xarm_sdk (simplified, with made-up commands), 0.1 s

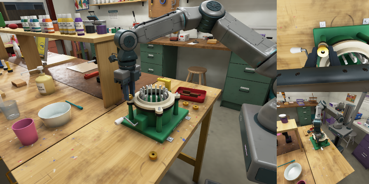R 613 121 999, 0 0 -100, -21 -98 0, 26. Camera 316 643 1312, 39 -80 -44, -91 -42 -4
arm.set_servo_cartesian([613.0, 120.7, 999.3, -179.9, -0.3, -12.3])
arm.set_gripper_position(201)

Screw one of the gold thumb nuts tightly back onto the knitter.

arm.set_servo_cartesian([612.1, 120.8, 999.2, -179.9, -0.3, -42.4])
arm.set_gripper_position(1)
